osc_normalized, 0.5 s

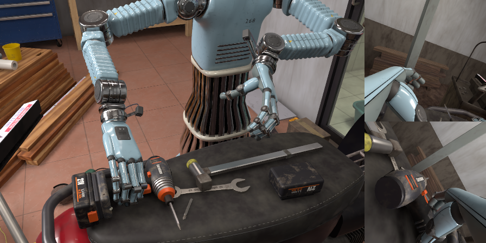R 557 -533 25, 6 -33 -94, 98 18 0, 80, tips 16 41 127, 25 137 127, 6 138 127, -11 139 122, -27 141 106. L 563 -242 183, -7 -86 -50, -100 6 4, 108, tips 16 -11 120, 25 -170 118, 7 -170 118, -11 -171 113, -28 -167 90. Camera 1140 -594 598, -78 29 -55, 35 94 0

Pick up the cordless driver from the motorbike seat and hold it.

[0.004, -0.001, -0.013, 0.000, 0.000, 0.000, -0.08, 0.001, 0.076, 0.002, 0.000, -0.073, 0.000, 0.000, -0.070, 0.000, 0.000, -0.071, 0.000, 0.000, -0.069, 0.002, 0.000, 0.000, 0.000, 0.000, 0.000, 0.000, -1.00, 0.000, 0.000, 0.000, 0.000, 0.000, 0.000, 0.000, 0.000, 0.000, 0.000, 0.000, 0.000, 0.000, 0.000, 0.000]
